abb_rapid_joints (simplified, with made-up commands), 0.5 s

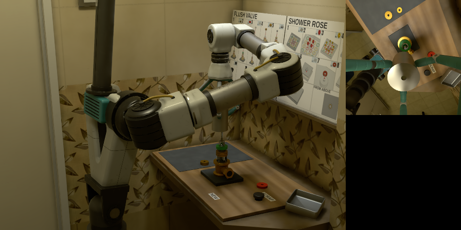R joints 113 21 -85 96 -73 100 -34, 457 37 242, 0 0 -100, 36 -93 0, 50, tips 0 -31 174, 28 16 176, -27 16 175. Torso joints 270. Camera -503 -1278 727, 49 83 -27, 86 -51 -2
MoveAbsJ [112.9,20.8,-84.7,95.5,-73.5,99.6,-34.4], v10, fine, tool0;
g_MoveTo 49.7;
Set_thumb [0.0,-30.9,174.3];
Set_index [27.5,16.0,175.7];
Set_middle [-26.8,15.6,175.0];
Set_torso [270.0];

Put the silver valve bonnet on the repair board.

MoveAbsJ [105.7,30.6,-89.2,115.6,-80.5,91.8,-26.0], v300, fine, tool0;
g_MoveTo 34.9;
Set_thumb [0.0,-18.9,169.9];
Set_index [11.4,6.4,169.6];
Set_middle [-10.9,8.6,169.0];
Set_torso [266.5];
